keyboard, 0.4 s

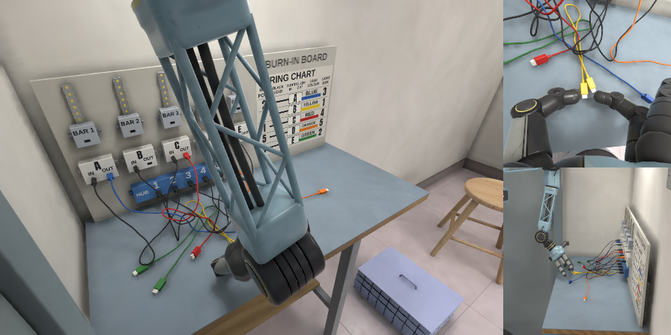R -34 471 411, -23 70 68, 87 -16 46, 21, tips 0 -23 158, 30 125 157, 0 21 160, -30 125 157. Camera 505, -2 51 86, 100 3 0

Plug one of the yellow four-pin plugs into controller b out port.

> a4 f17 w9 x1
